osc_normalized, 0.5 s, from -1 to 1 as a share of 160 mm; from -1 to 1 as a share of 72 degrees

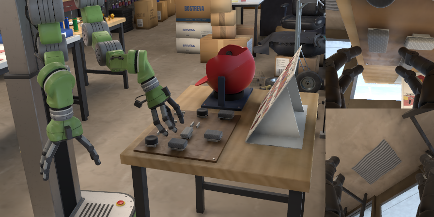R 260 -551 95, 0 0 -100, 78 63 0, 126, tips 18 -74 147, 18 74 147, -18 74 147, -18 -74 147. L 502 -237 83, 46 -9 -88, 16 99 -1, 59, tips 19 38 147, 18 -38 147, -18 -37 147, -18 37 147. Base. Camera 729 -1446 629, -20 91 -36, 98 19 -6

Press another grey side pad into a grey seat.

[0.000, 0.002, 0.001, 0.000, 0.000, 0.000, -1.00, 0.000, 0.000, 0.000, 0.000, 0.000, 0.000, 0.000, 0.000, 0.000, 0.000, 0.000, 0.000, -0.004, -0.035, -0.051, 0.014, -0.004, -0.014, 0.07, 0.000, 0.000, 0.000, 0.000, 0.000, 0.000, 0.000, 0.000, 0.000, 0.000, 0.000, 0.000, 0.000, 0.000, 0.000]
